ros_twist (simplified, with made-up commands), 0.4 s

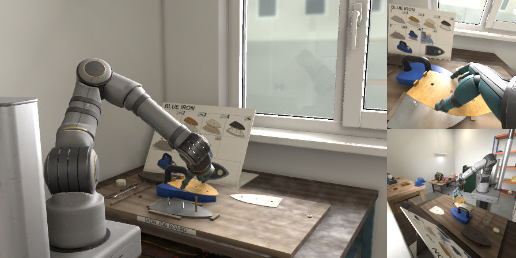R 420 -128 107, 25 56 -79, 91 -42 0, 46, tips 13 -1 105, 13 77 106, 5 38 53. Base. Camera -642 -624 498, 89 42 -19, 42 -91 -1

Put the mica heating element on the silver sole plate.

twist: {linear: {x: -0.005, y: 0.066, z: -0.022}, angular: {x: 0.00, y: 0.00, z: 0.50}}
gripper: {position: 0.031}
thumb: {thumb_x: 0.000, thumb_y: 0.000, thumb_z: 0.000}
index: {index_x: 0.000, index_y: 0.000, index_z: 0.000}
middle: {middle_x: 0.000, middle_y: 0.000, middle_z: 0.000}
cmd_vel: {linear: {x: 0.000, y: 0.000}, angular: {z: 0.000}}
